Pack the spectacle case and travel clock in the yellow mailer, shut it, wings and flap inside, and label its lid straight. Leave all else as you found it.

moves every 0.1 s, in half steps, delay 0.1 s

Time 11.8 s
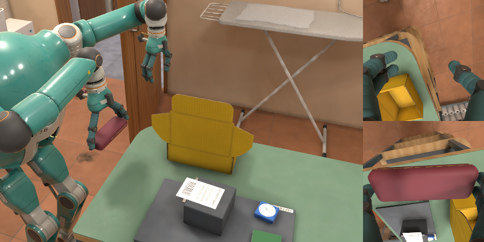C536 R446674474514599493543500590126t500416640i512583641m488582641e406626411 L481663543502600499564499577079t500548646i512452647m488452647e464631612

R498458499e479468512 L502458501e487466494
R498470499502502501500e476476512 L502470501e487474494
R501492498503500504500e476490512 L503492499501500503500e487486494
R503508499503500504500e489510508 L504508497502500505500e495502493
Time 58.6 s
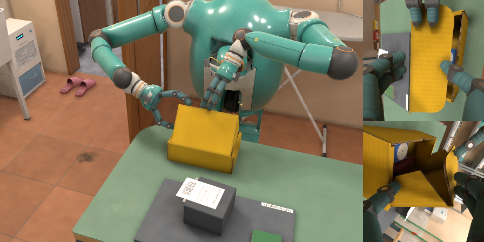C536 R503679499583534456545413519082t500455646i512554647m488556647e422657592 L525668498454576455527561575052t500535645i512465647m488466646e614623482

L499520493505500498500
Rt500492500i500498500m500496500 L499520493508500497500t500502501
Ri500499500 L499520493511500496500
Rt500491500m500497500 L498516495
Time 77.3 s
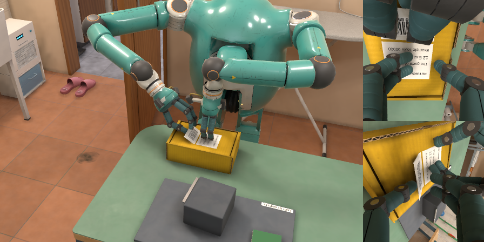C536 R510684491566562457560422481019t500481645i512518647m488518647e423635572 L525689491501600504533496594032t500525646i512476646m488476646e601630483

R485498504t500501499i500497499m500498499
R469494509t500503499i500496499m500497499
R453486512t500500499i500500499m500500499
R445480512t500493501i500507500m500507500
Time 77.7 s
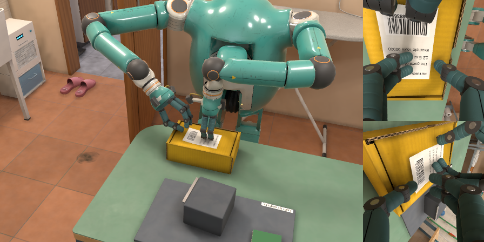C536 R504683493566562457560422481016t500483645i512515646m488516646e421634577 L525689491501600504533496594032t500525646i512476646m488476646e601630483

R435476514t500488501i500512500m500511500
R429472516m500510501 Lm500497502
R427470517i500507500
R427472517m500503500e494474548
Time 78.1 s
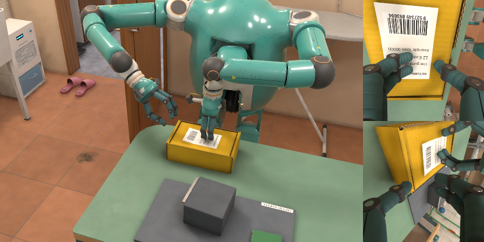C536 R489677496565562456560423480037t500472646i512526646m488526647e419630589 L525689491501600504533496594032t500525646i512476647m488476647e601630483

R428472515e496474543
R433472513e497478537
R458484508e499488520
R486496502
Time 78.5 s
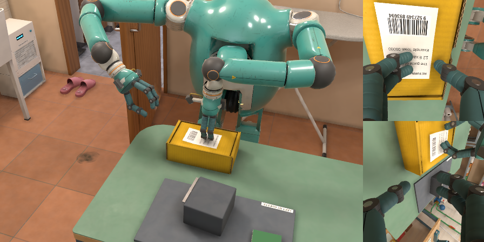C536 R476672499565562457560423480039t500471646i512528646m488528646e418626596 L525689491501600504533496594032t500525646i512476647m488476647e601630482

hold
Li500495502
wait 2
L493510501
L474508507504498497500
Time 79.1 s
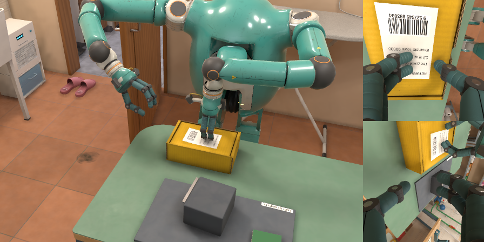C536 R476672499565562457560423480039t500471646i512528646m488528646e418625596 L525689491501600504533496594031t500525646i512476647m488476647e600630482

L457506514m500496501
L452504516i500495501
L453504512503500499500i500496501m500497500
L459504502
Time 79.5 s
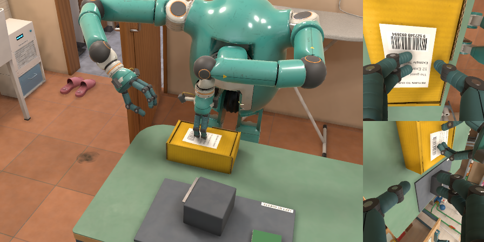C536 R476672499565562457560423480039t500471646i512528646m488528646e418625596 L517688494502600505532495594033t500525646i512474647m488474648e591630484

R500500500 L470504489m500499500
L486504475i500498500
L506504470i500498500m500501500
L529504474
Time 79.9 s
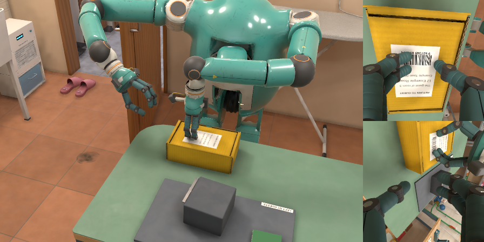C536 R476672499565562456560423480039t500471646i512528646m488528646e418625597 L512688491502600506532494594033t500525646i512475647m488474647e588630485

L542504479
L547504483i500499500m500500499
L548504484m500501499
L547504486i500500501
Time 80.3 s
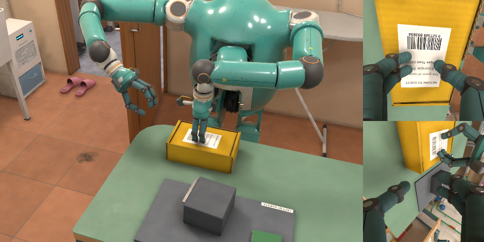C536 R476672499565562456560423480039t500471646i512528646m488528646e418625597 L521688487502600505532494594033t500525646i512474647m488475647e597630483

L543504495
L534504513i500500501
L526506529
L519506538i500501500
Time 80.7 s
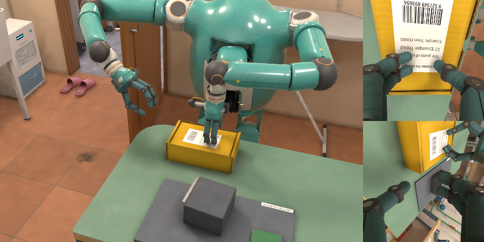C536 R476672499565562457560423480039t500471646i512528646m488528646e418625597 L529688487502600505532494594032t500525646i512474647m488476646e604631482

L511504541
L496504538
L480504530i500502500
L464504522
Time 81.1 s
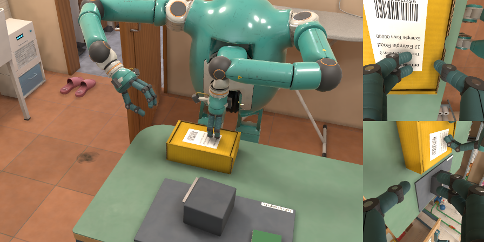C536 R476672499565562457560423480039t500471646i512528646m488528646e418625596 L530689495502600505532494594032t500525646i512475647m488476646e603631482

L455504518i500501500
L453502517
L452502516i500499500
L452504516
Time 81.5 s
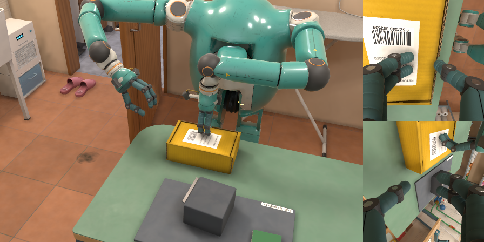C536 R476672499565562457560423480039t500471646i512528646m488528646e418625596 L521689499503600506532494594031t500525646i512478646m488476646e593632484

L462504512i500498500
Lm500500501
Li500497501
L500502500i500497501
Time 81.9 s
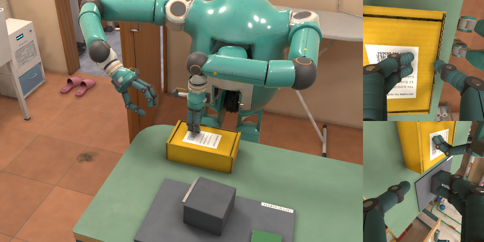C536 R476672499565562457560423480039t500471646i512528646m488528646e418625596 L515689501503600506532494594030t500525646i512477646m488477646e589632485

Li500497501
L500488500t500509500i500488501m500490501
L500464500t500517500i500477500m500479500
L507444504t500523500i500475500m500475500
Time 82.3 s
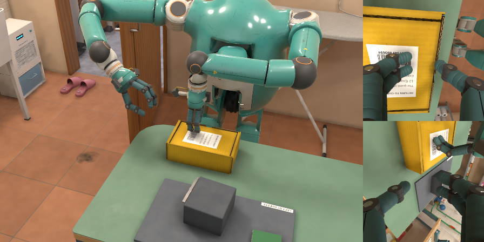C536 R476672499565562457560423480039t500471646i512528646m488528646e418625596 L515686501502600506532494594046t500531646i512468647m488469647e589630485

L518440509i500483499m500482499
L531440518i500492500
L546442525i500498500m500498500
L555440530
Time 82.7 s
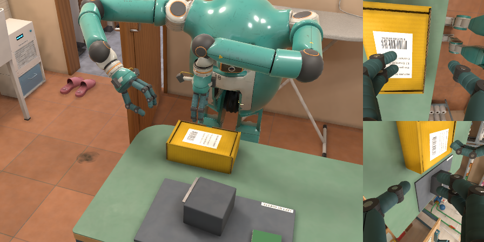C536 R476672499565562457560423480039t500471646i512528646m488528646e418625597 L522673504502600505532494594079t500548646i512451647m488452646e594623484

L558440531503500499500
L558440531
L558442531e548448502
L545454522e541440507
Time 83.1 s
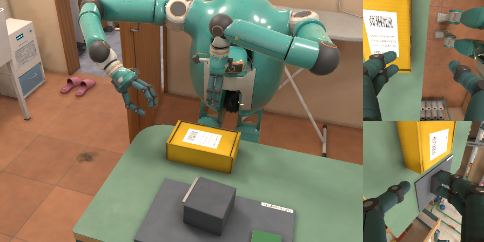C536 R476672499565562457560423480039t500471646i512528646m488528646e418625596 L534660511502600506532494594080t500549646i512451647m488452647e604615483

L521478511
hold
L500502500
hold
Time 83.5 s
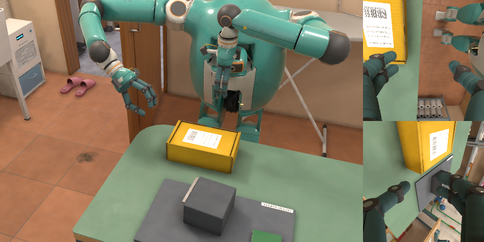C536 R475672499565562457560423480039t500471646i512528646m488528646e418625596 L537657512503600506532493594080t500549646i512451647m488452647e606611484

hold
hold
L498500499
hold
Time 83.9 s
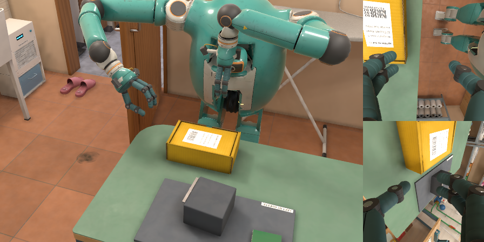C536 R476672499565562457560423480039t500471646i512528646m488528646e418625596 L537657512503600506532493594080t500549646i512451647m488452647e606611484

hold
hold
hold
hold
